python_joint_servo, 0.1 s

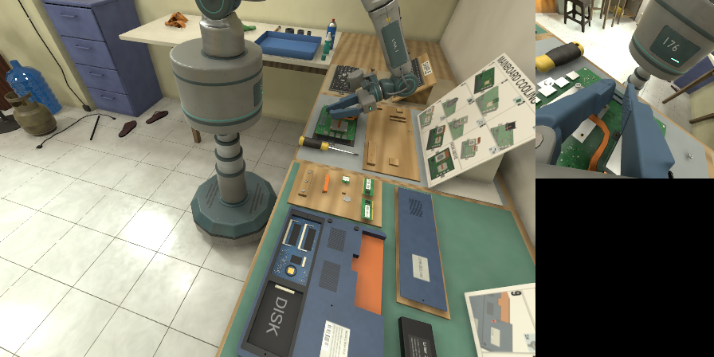R joints 6 72 74 -12 96 -17, 449 -93 883, -89 -12 -45, -21 97 14, 16. Torso joints 274. Base. Camera 352 -940 1360, -11 69 -72, 99 17 2
arm.servo_j([0.097, 1.259, 1.298, -0.211, 1.675, -0.288])
arm.gripper.move(0.016)
torso.move(0.274)
base.move(0.000, 0.000, 0.000)

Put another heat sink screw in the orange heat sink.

arm.servo_j([0.021, 1.260, 1.305, -0.111, 1.676, -0.227])
arm.gripper.move(0.017)
